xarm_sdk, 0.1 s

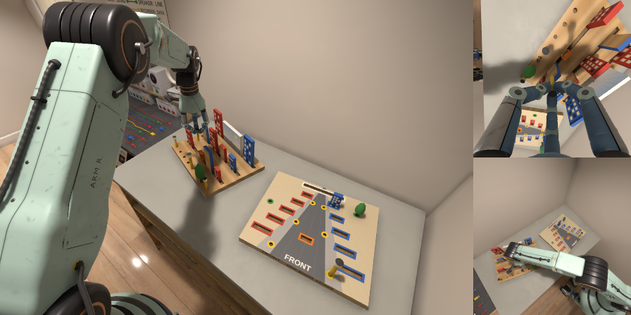R 522 317 227, 0 1 -100, 99 -16 0, 7, tips 0 -10 146, 10 5 146, -12 6 146. Base. Camera 99 -220 683, 57 47 -67, 62 -79 -3
arm.set_servo_cartesian([521.9, 317.1, 226.8, 180.0, -0.7, 80.6])
arm.set_gripper_position(42)
arm.move_thumb(0.0, -9.9, 146.0)
arm.move_index(9.7, 5.3, 146.0)
arm.move_middle(-11.9, 6.5, 145.9)
base.move(0.0, 0.0, 0.0)

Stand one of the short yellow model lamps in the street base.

arm.set_servo_cartesian([534.0, 256.1, 236.2, 180.4, 0.0, 77.2])
arm.set_gripper_position(0)
arm.move_thumb(0.0, 1.9, 139.7)
arm.move_index(-5.6, -3.1, 136.6)
arm.move_middle(2.9, -2.0, 136.7)
base.move(-0.1, 0.0, 0.0)
